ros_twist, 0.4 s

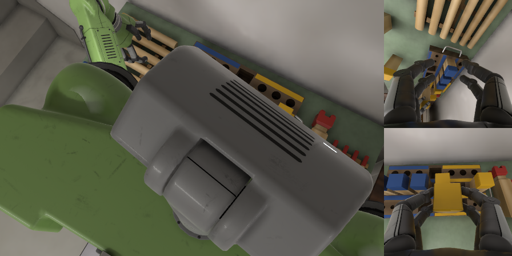R 407 77 187, 66 -6 -75, -5 -100 4, 42, tips 18 -29 146, 18 29 146, -18 29 146, -18 -29 146. L 414 425 229, 24 -28 -93, 93 33 14, 52, tips 19 34 146, 18 -34 146, -18 -34 146, -18 34 146. Base. Camera -6 -10 1199, 26 17 -95, 49 -87 -2

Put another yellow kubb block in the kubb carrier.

right_twist: {linear: {x: 0.000, y: 0.022, z: -0.050}, angular: {x: 0.05, y: -0.10, z: 0.00}}
right_gripper: {position: 0.027}
right_thumb: {thumb_x: 0.000, thumb_y: 0.000, thumb_z: 0.000}
right_index: {index_x: 0.000, index_y: 0.000, index_z: 0.000}
right_middle: {middle_x: 0.000, middle_y: 0.000, middle_z: 0.000}
right_ring: {ring_x: 0.000, ring_y: 0.000, ring_z: 0.000}
left_twist: {linear: {x: 0.000, y: 0.000, z: 0.000}, angular: {x: 0.00, y: 0.00, z: 0.00}}
left_gripper: {position: 0.052}
left_thumb: {thumb_x: 0.000, thumb_y: 0.000, thumb_z: 0.000}
left_index: {index_x: 0.000, index_y: 0.000, index_z: 0.000}
left_middle: {middle_x: 0.000, middle_y: 0.000, middle_z: 0.000}
left_ring: {ring_x: 0.000, ring_y: 0.000, ring_z: 0.000}
cmd_vel: {linear: {x: 0.000, y: 0.000}, angular: {z: 0.000}}
